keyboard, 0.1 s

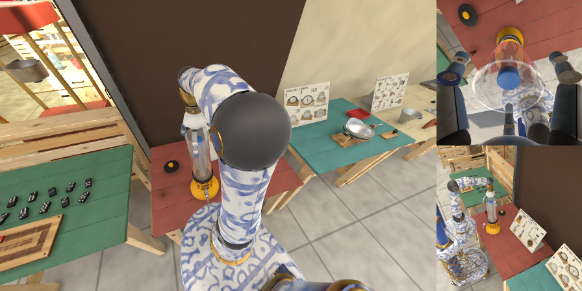R -85 441 432, -1 100 0, 87 1 -50, 142, tips 0 -82 147, 70 40 147, -70 40 147. Base. Camera 873, 0 74 67, 100 0 0

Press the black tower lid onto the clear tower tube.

> r2 thumb 0 5 0 index -3 -1 0 middle 2 -1 0
